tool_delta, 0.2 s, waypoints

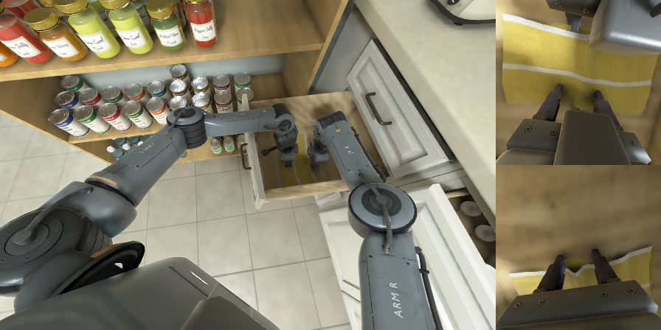R 307 713 307, 10 99 2, 5 1 -100, 51. L 187 712 309, 26 96 1, 3 0 -100, 60. Base. Head 31 69. Camera 1179, 0 93 36, 100 0 0

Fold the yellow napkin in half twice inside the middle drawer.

R498500506501500500498 L496501504500500500497 B500500500
